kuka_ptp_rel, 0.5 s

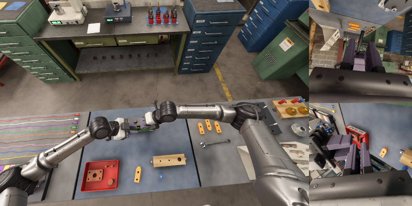R joints 56 35 -83 115 71 -46 74, 406 12 1101, 0 70 -71, 0 -71 -70, 6. L joints 43 45 -69 119 76 -52 -31, 394 68 1089, 0 -71 -71, 100 0 0, 22. Torso joints 561. Base. Camera 223 -12 1691, 45 -9 -89, -19 -98 0

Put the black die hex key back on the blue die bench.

R: GRIP(0.0)
L: PTP_REL {A1 -0.83, A2 -2.26, A3 -0.92, A4 -1.59, A5 -2.28, A6 0.59, A7 0.63}
